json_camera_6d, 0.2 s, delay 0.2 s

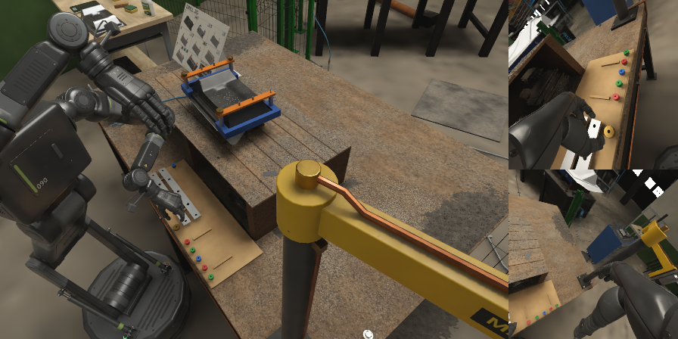R -247 -112 747, 5 69 72, 94 21 -26, 96, tips 15 -12 123, 21 106 124, 4 106 125, -13 107 122, -28 104 102. L -308 190 1258, 5 68 73, -98 -9 15, 23, tips 15 -20 124, 16 -73 125, 6 -43 74, -9 -40 66, -21 -39 60. Base. Camera 1090, -5 -69 -73
{"right": {"position": [-0.247, -0.112, 0.747], "rotation": [0.334, -0.695, 0.637, 0.941, 0.210, -0.264], "gripper": 0.096, "thumb": [0.015, -0.012, 0.123], "index": [0.021, 0.106, 0.124], "middle": [0.004, 0.106, 0.125], "ring": [-0.013, 0.107, 0.122], "little": [-0.028, 0.104, 0.102]}, "left": {"position": [-0.308, 0.190, 1.258], "rotation": [-0.167, 0.725, -0.668, -0.985, -0.086, 0.152], "gripper": 0.023, "thumb": [0.015, -0.020, 0.124], "index": [0.016, -0.073, 0.125], "middle": [0.006, -0.043, 0.074], "ring": [-0.009, -0.040, 0.066], "little": [-0.021, -0.039, 0.060]}, "base": [0.000, 0.000, 0.000]}

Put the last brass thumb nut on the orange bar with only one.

{"right": {"position": [-0.246, -0.112, 0.747], "rotation": [0.334, -0.694, 0.637, 0.941, 0.210, -0.264], "gripper": 0.096, "thumb": [0.015, -0.012, 0.123], "index": [0.021, 0.106, 0.124], "middle": [0.004, 0.106, 0.125], "ring": [-0.013, 0.107, 0.122], "little": [-0.028, 0.104, 0.102]}, "left": {"position": [-0.313, 0.209, 1.273], "rotation": [-0.170, 0.724, -0.669, -0.984, -0.089, 0.154], "gripper": 0.023, "thumb": [0.015, -0.020, 0.124], "index": [0.015, -0.073, 0.125], "middle": [0.006, -0.043, 0.074], "ring": [-0.009, -0.040, 0.066], "little": [-0.021, -0.039, 0.060]}, "base": [0.000, 0.000, 0.000]}
